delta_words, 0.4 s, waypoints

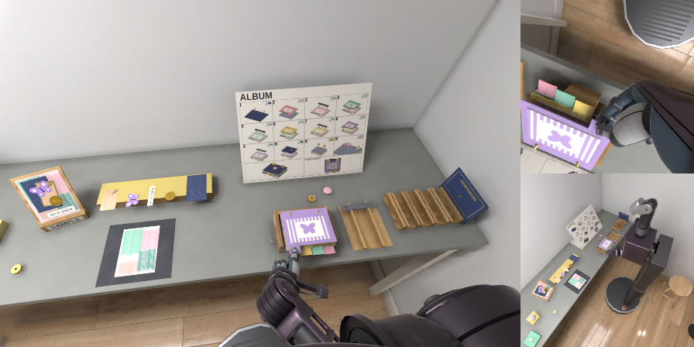R 87 651 223, 26 25 93, -4 97 -24, 0, tips 13 36 103, 20 43 105, 5 44 105, -9 36 47, -18 35 43. Base. Camera 1576, 0 81 59, 100 0 0

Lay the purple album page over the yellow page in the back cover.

R down 3t505534478i494478487m498481486r500499500l500500500 B500500500
